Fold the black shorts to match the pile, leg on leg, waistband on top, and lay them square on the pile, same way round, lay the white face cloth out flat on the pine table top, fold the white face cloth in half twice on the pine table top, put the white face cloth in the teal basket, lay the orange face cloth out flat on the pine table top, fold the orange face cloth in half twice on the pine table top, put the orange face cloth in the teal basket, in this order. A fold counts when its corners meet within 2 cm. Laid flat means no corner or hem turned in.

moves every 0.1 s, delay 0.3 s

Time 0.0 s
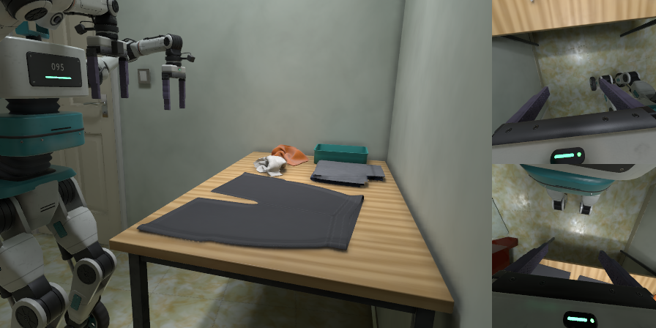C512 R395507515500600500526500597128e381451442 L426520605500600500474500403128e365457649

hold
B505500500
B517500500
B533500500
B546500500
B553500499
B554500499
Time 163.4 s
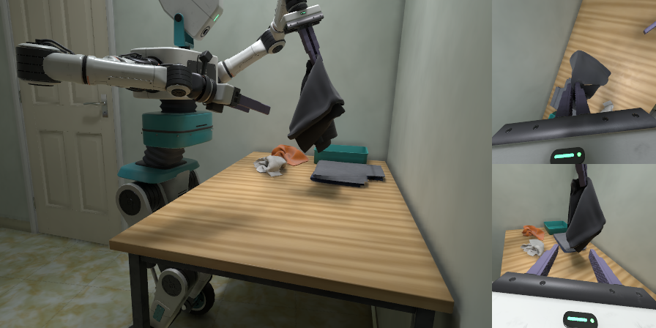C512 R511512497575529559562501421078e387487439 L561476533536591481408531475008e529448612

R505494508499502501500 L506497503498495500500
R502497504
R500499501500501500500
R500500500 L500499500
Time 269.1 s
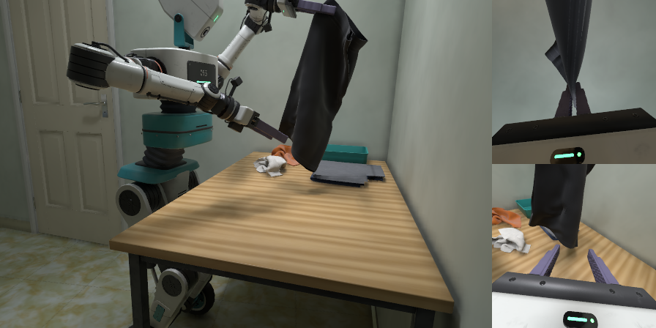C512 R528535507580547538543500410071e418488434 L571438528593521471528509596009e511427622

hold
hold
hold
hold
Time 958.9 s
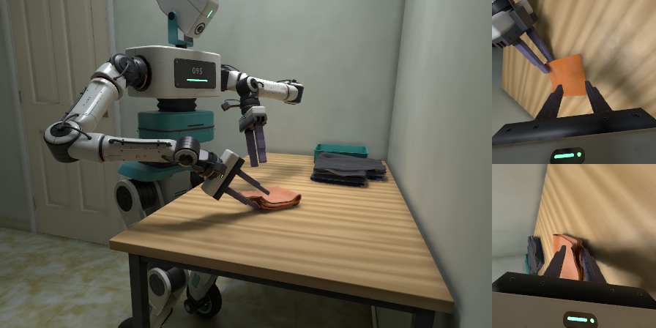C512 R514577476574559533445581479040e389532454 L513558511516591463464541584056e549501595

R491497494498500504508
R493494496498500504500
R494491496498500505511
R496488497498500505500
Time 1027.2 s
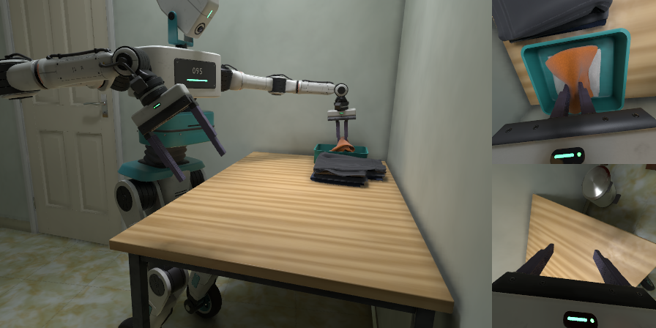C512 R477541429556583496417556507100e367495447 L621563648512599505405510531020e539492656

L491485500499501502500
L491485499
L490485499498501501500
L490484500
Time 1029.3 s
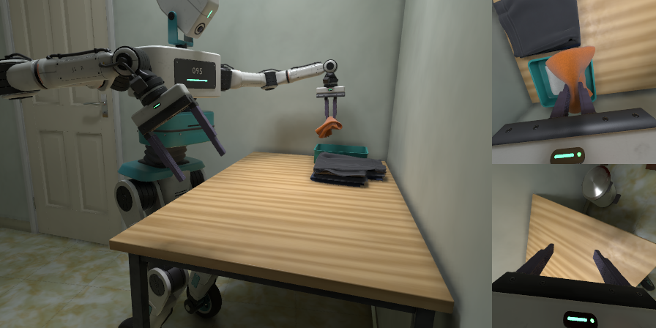C512 R477541429556583496417556507100e367495447 L605538647507600497406507533020e529486667

L472497475500505501500
L471497473500506501500
L472498472500506501500
L472499471500505502500
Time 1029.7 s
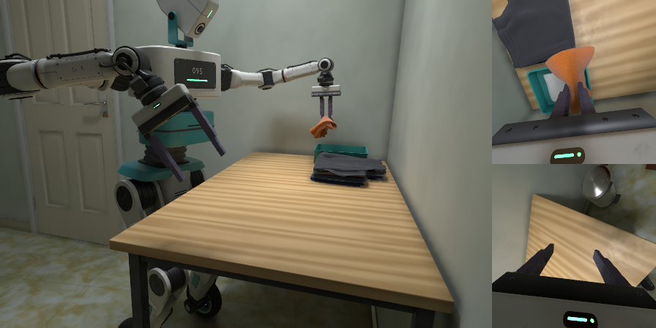C512 R477541429556583496417556507100e367495447 L596536639506600498408507538020e526486671

L472499472500505502500
L472499471500506502500
L473499471500506502500
L473499470500505501500
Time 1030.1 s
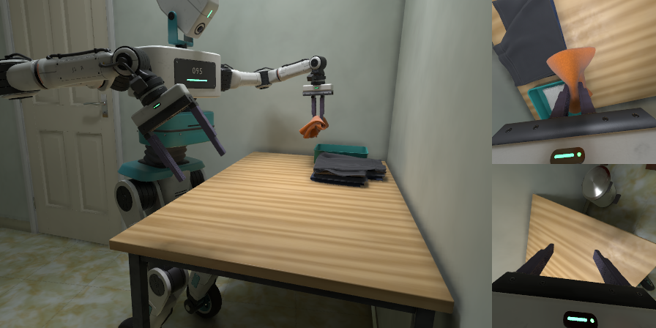C512 R477541429556583496417556507100e367495447 L583536627506600498411506544020e522485673

L474499469500505501500
L475499469500506502500
L476500469500506502500
L476500468500506501500
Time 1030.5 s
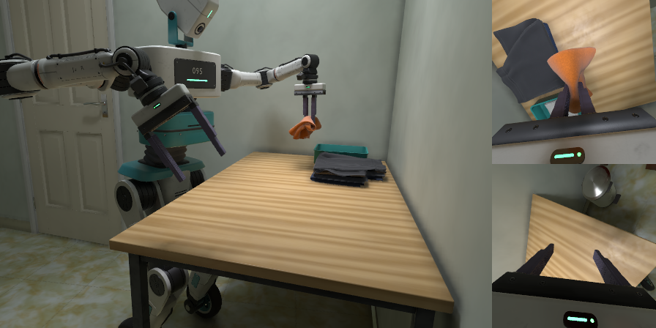C512 R477541429556583496417556507100e367495447 L571535614505600499414505551020e523485673

L476500468500506501500e516501485
Re500497499 L476501468501507502500e517499482
L477502468501507502500
L477502468501507502500
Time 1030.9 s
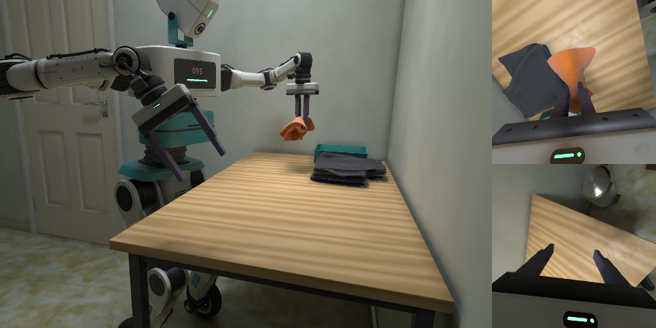C512 R477541429556583496417556507100e367495447 L561535600503600499418503558020e528486669

L476503468501507502500
L477504468501507502500
L477504468501507502500
L478505468501507502500
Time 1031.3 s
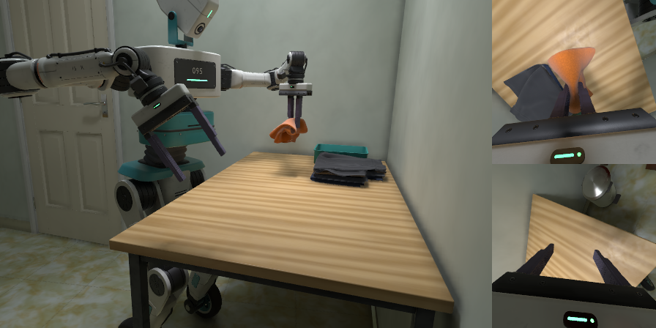C512 R477541429556583496417556507100e367494447 L550536586501600501424500565020e536487659

L478506468501507502500
L479506467501507502500e515500464
Re501502500 L480506466501507502500
L481506466500507501500
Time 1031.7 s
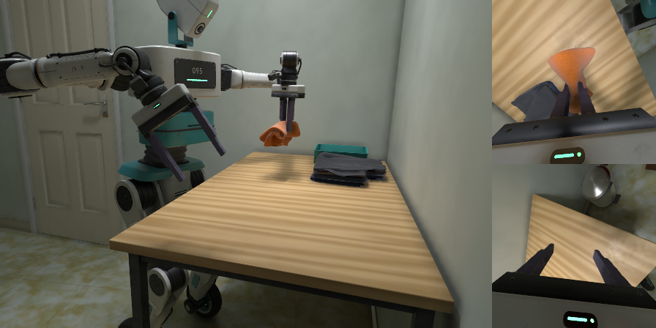C512 R477541429556583495417556507100e367494447 L540538573499600503431497572020e545488646

L482507466500507501500
L483507466501507502500e506497459
L484508465501508502500e504491460
L486508464501508501500e502495461
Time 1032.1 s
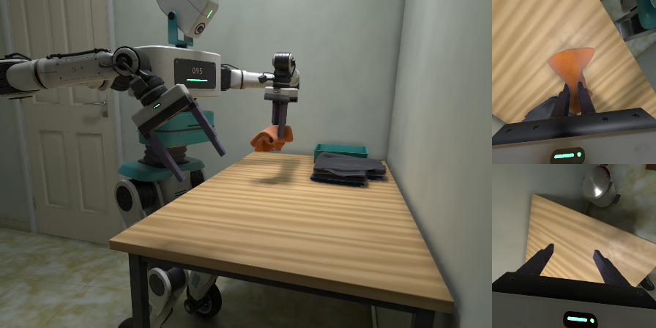C512 R477541429556583496417556507100e367495447 L531541558497600505438495578020e550489628

L488509464502507502500e499501458
L490511464502506502500
L491513465503506502500
L491515467504506502500
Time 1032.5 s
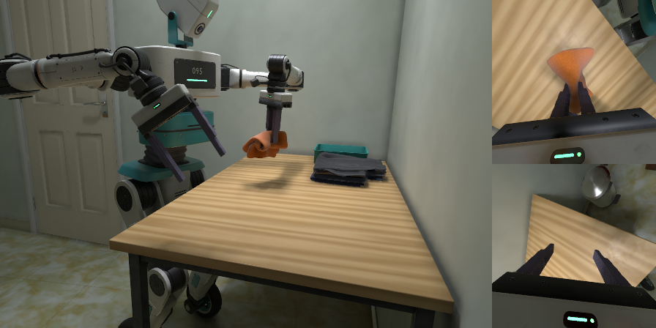C512 R477541429556583495417556507100e367495447 L524544543496600508446491584020e552487610

L492518468504506503500
L492520468504505503500
L493520470503505502500
L493519473503505502500
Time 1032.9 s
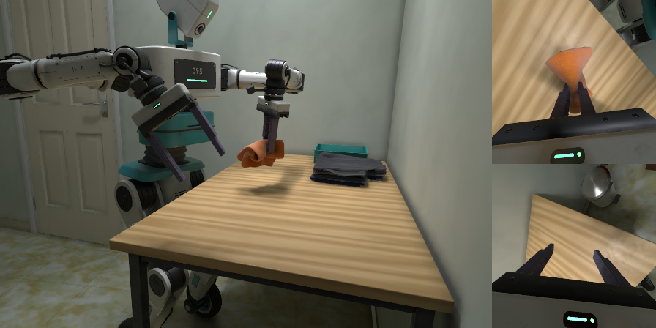C512 R477541429556583495417556507100e367495447 L520550528493599515454484587020e549490591

L495515479502504502500
L497511486502502501500
L501507490500501500500
L503506491
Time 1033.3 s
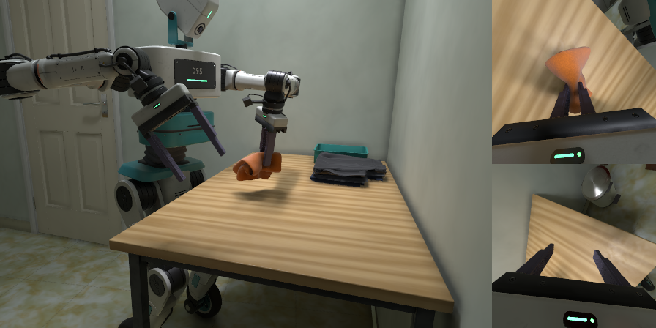C512 R477541429556583495417556507100e367495447 L517559515490597521460477589020e542494575

L505507489499501500500
L505508486
L506508485499501499500
L507508486
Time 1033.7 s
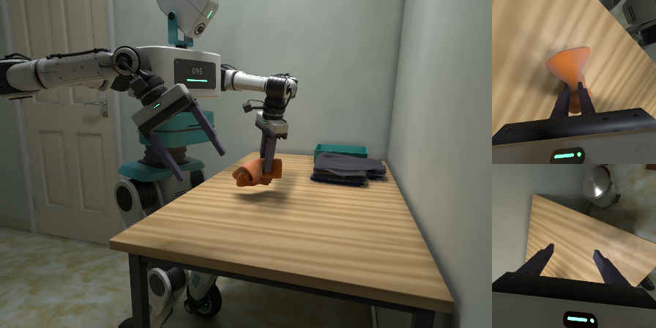C512 R477541429556583496417556507100e367495447 L517562510491597521461477589020e539496570

L507508486499500500500
L507509486498500500500
L506509485497501499500
L506509485497501498500
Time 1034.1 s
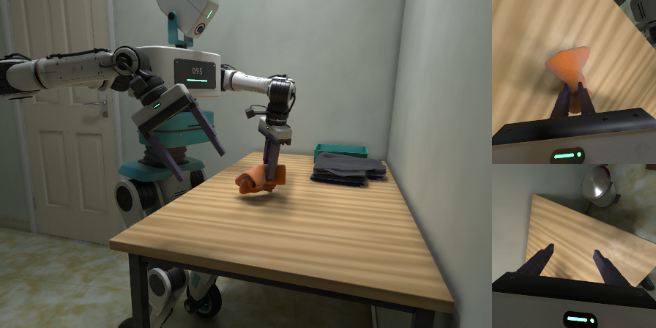C512 R477541429556583496417556507100e367495447 L520566504491597521461478589020e535497565

L506509485496501498500
L507509485495501498500
L507509484495500498500
L507508484495500498500
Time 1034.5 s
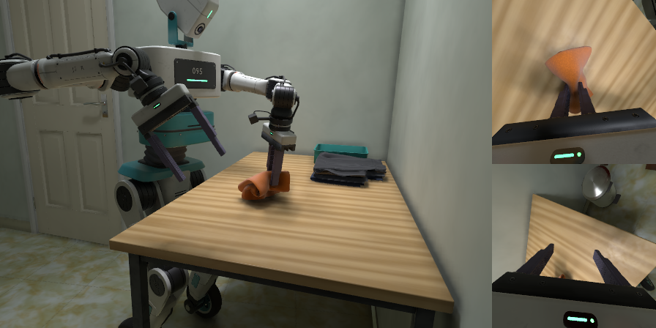C512 R477541429556583496417556507100e367495447 L523570497493598517461481590020e531498561

L507508484495501498500
L508508484495501497500
L508509484494500497500
L507508484494500497500
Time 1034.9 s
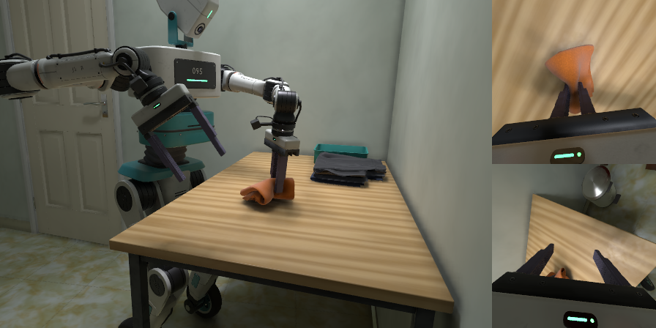C512 R477541429556583496417556507100e367495447 L526574491495599511461488591020e529500559

L506506486494500498500
L505504489495500498500
L503503494
hold
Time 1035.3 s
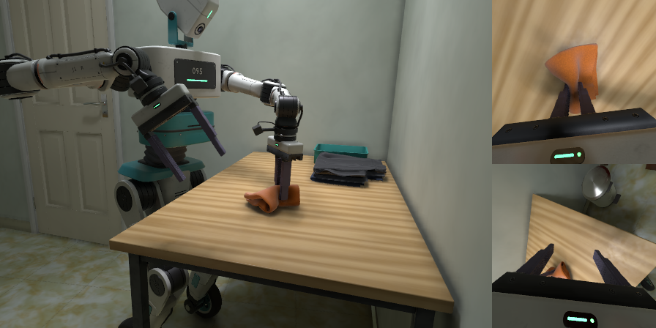C512 R477541429556583496417556507100e367495447 L529577484499600504461496592019e526501556

hold
hold
hold
L500503499
L500505499500500500500
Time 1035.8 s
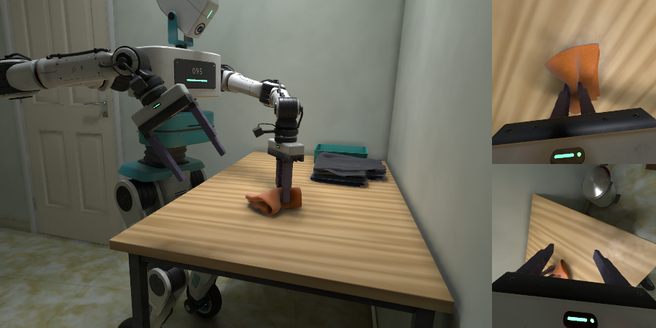C512 R477541429556583496417556507100e367495447 L530578482500600501460499592019e525502556

L500506499501500500500
L500506500501500501500
hold
L500505501
hold
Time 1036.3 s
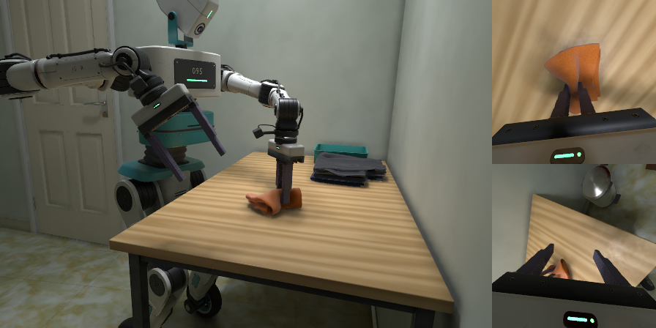C512 R477541429556583496417556507100e367495447 L530579482500600501460499592019e524502555

hold
L500500500
hold
hold
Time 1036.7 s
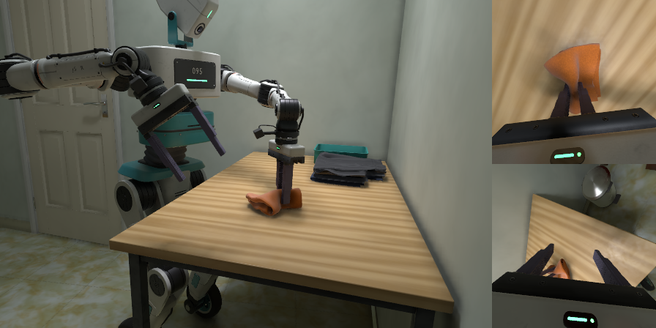C512 R477541429556583496417556507100e367495447 L530579482499600502460498592019e524502555

hold
hold
L500500500
hold
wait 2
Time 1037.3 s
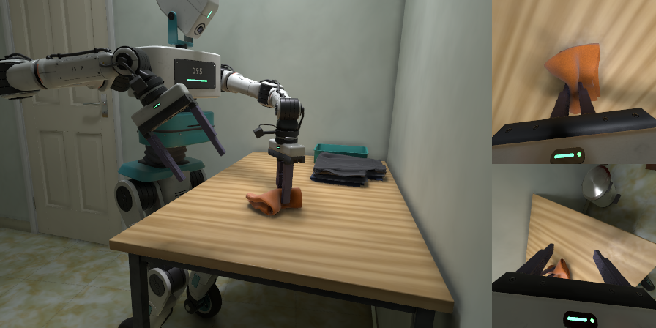C512 R477541429556583496417556507100e367495447 L530579482499600502460498592019e524502555

L500504500499500500510
L500507500500500500512
L500506499
L501505498500500500520
L502504498
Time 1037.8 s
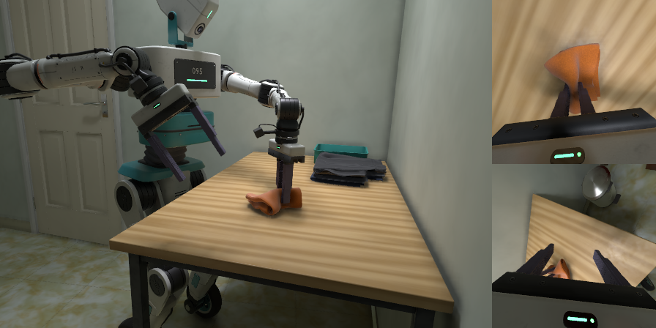C512 R477541429556583496417556507100e367495447 L530579482499600501460498592019e524502555

L502502497500500499507
L502501496
L502501496500500500508
L502501495
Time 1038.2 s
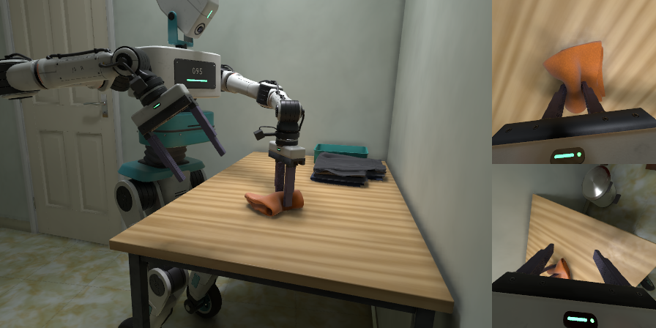C512 R477541429556583496417556507100e367495447 L530580481499600502460498592040e522503554

L502501496499500500508
L502501495
L503501496500500500508
L502501495
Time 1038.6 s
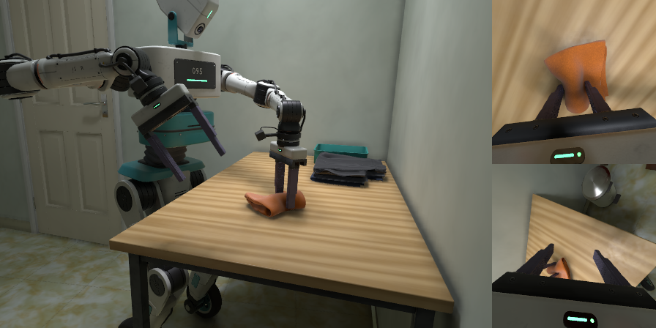C512 R477541429556583496417556507100e367495447 L531580479499600502460498592055e519502551

L502501495500500499508
hold
hold
hold
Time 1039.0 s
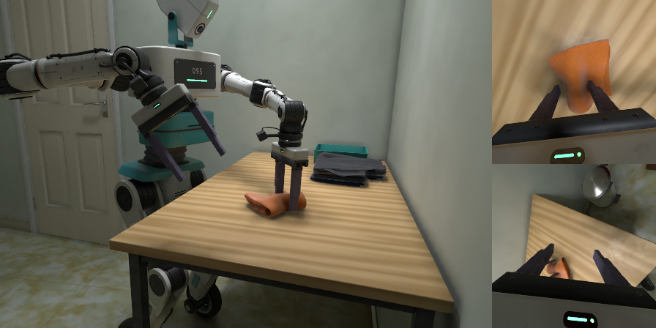C512 R477541429556583496417556507100e367495447 L532580478499600502460497592071e516502548

hold
L500497499498500500505
L500492500497500499503
L500487501497500499500
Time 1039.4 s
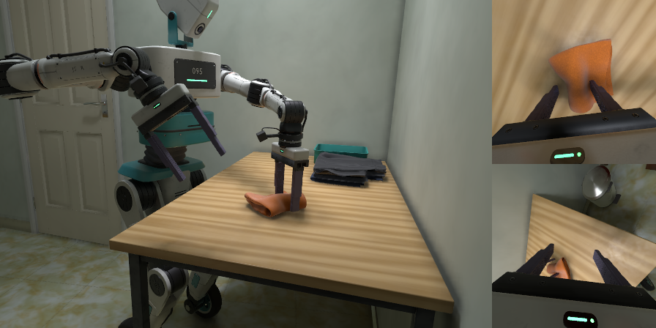C512 R477541429556583496417556507100e367495447 L532580477499600502460498592079e514502547

L500482502496500498495
L499478503494500497500
R501500501500500501500 L498477505492500497500
R504501504500498503500 L497481506491500497500
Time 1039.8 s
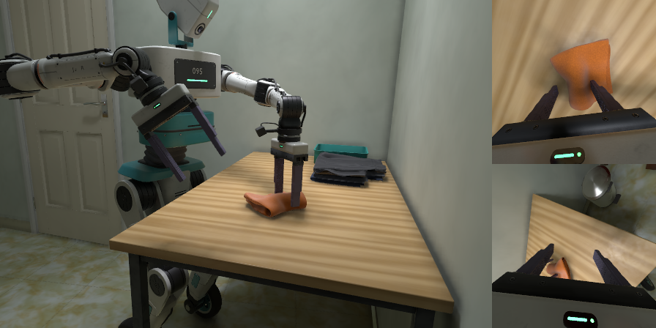C512 R477541429556583496417556507100e367495447 L532576477501600498460502592079e520501551

R508502508501495506500 L495487507490500496496e524495527
R513503513502494507500 L494491509490500496500
R517503517501494506500 L493492510491501496500
R518503519501495506500 L494493509492501497500
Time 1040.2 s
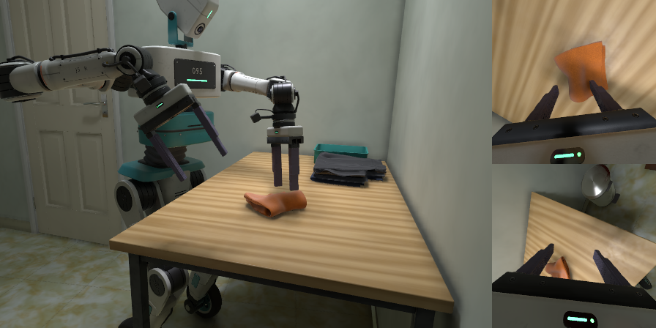C512 R479542430553585497415553505100e369496446 L531567479507599485461516590075e532499562

R518504519501496505500 L494495509493500497500
R519505519501496505500 L494496509493500497500
R519504520501496505500 L493497508493500497496
R518504520501496505500 L494497508493500497500
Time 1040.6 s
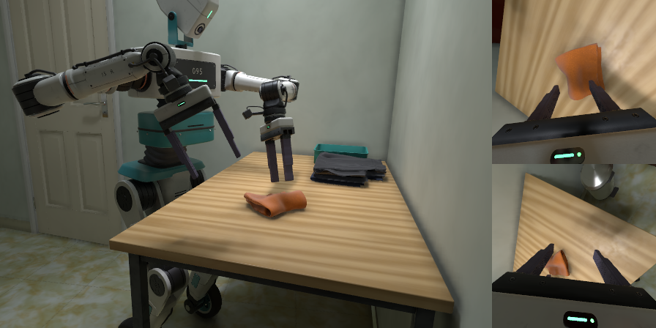C512 R486543437545589504411545499100e382504443 L528564483513595471462531587075e541498573

R517505520501496505500 L495498509493500497495
R517505520501495505500 L495499509492500497500
R517505520501495505500 L494500508492500497500
R516506521501495506500 L494500507491500496500
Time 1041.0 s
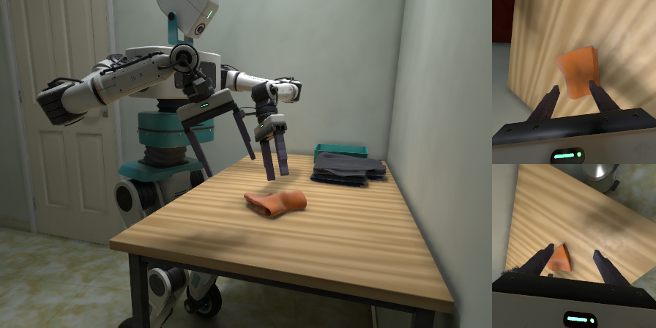C512 R494545446537592508408538494100e396508441 L526562487518590461464543583075e544499581

R516506521501494507500 L494500507490500495500
R516506520501494507500 L495501508490500495500
R515507520501494506500 L495502508490500496500
R514508521501494506500 L495502507490501496500
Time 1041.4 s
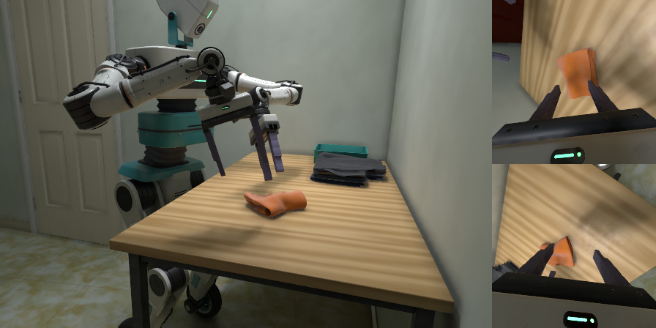C512 R501547455528595512405530487100e410510442 L523562491522583449467556576070e547501588

R514508521501494507500 L495503507490501495500
R515508521502494507500 L495503507489500495500
R514509521502495506500 L495504507489500496500
R513509520501495506500 L495505506490500496500e496516514
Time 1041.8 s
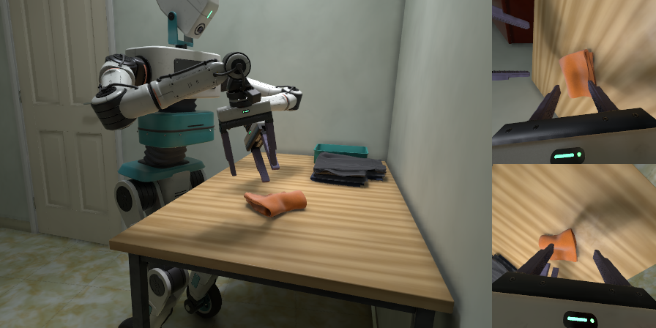C512 R508551464517597516404520479100e424510445 L521563494527573437472569567070e548507596

R513510520501494507500 L495505506490500495500e495516512
R513510521501494506500 L495505506489500495500e493519513
R512510521501494506500 L496507506489500495500
R510509518501495506500 L497507505491500496500
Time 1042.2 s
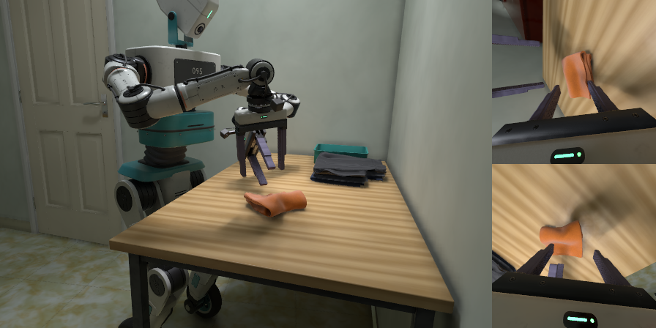C512 R514554473505598519405511471100e438510451 L519564497532560426476580555070e546514603

R509508516501496505500 L497506504492500497500
R507506512501497503500 L497505503494500497500
R505504508501498502500 L498503502496500498500
R502502503500499501500
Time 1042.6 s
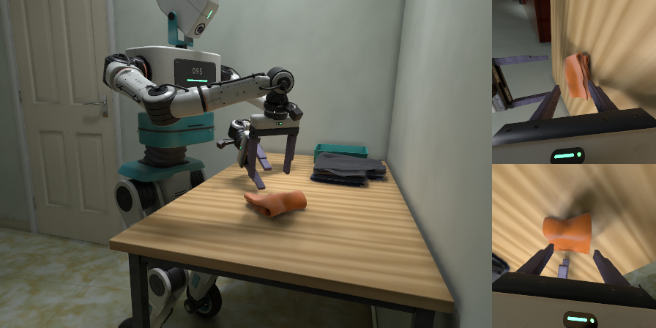C512 R519559481494597522407502463100e449509458 L517567499535546418482589542070e543522609

hold
hold
R500501502 L500501500
R499504504500500500497
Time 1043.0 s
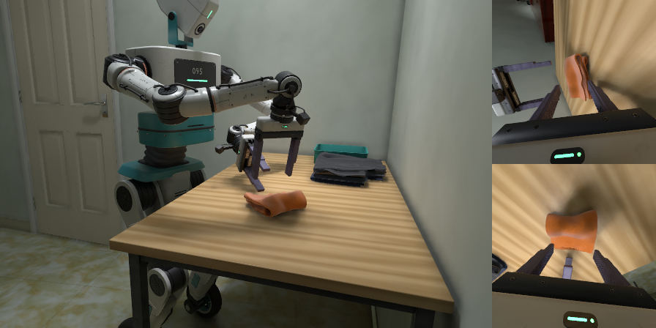C512 R521560484490597522408499461100e454509462 L516568500536541416484591537070e542526611

R498507506 L499502500
R498509507
R498511508 L499502499
R497512509 L499503499
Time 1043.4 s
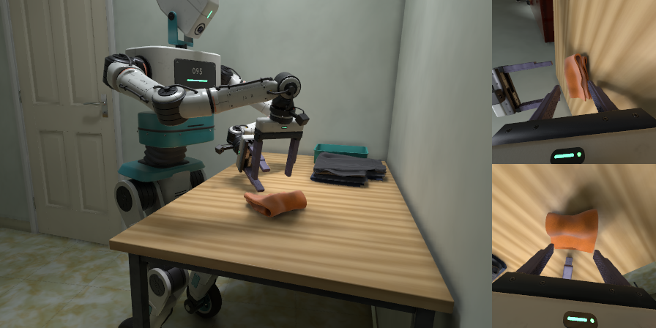C512 R521561485490597522408500461100e454509462 L516569500536541416484591538070e542526611

R497512508 L499503499
R498512506500500500497 L499503499
R498513506 L500503499
R498514506 L500503498
